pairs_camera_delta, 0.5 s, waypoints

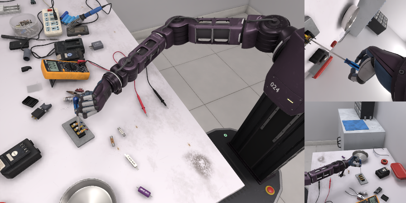R -224 14 645, -97 20 -12, 23 73 -64, 9, tips 15 24 90, 15 55 91, 5 36 62, -9 34 56, -18 33 50. Camera 1437, 7 -63 -77

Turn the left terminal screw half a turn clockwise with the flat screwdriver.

position x=+0 y=-2 z=+1 rotation rx=+1.5 ry=-13.5 rz=-16.9 thumb thumb_x=+0 thumb_y=-1 thumb_z=+0 index index_x=+0 index_y=-1 index_z=+0 middle middle_x=+0 middle_y=+0 middle_z=+0 ring ring_x=+0 ring_y=+0 ring_z=+0 little little_x=+0 little_y=+0 little_z=+0
